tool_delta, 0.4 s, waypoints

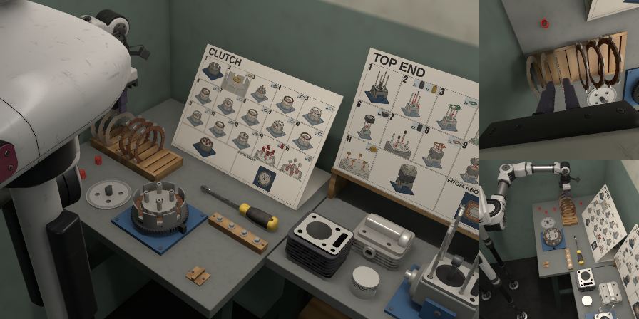R -276 708 1171, 0 100 0, 79 0 -61, 18. Base. Camera 1643, 4 59 80, 100 -6 0

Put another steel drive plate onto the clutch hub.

R499500523500500500500 B500500500
